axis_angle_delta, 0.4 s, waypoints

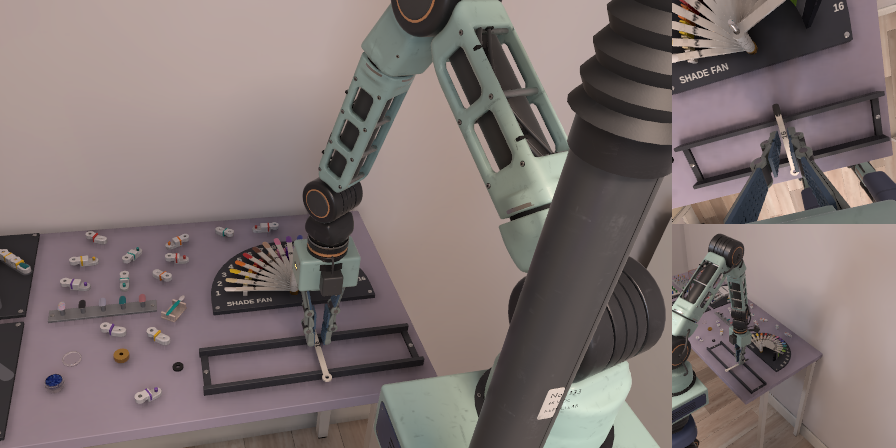R 416 143 827, 0 0 -100, -1 -100 0, 15. Base. Camera -345 382 1626, 77 -25 -58, -25 -96 9

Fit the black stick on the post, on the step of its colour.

position: -1.5 0.0 -0.9
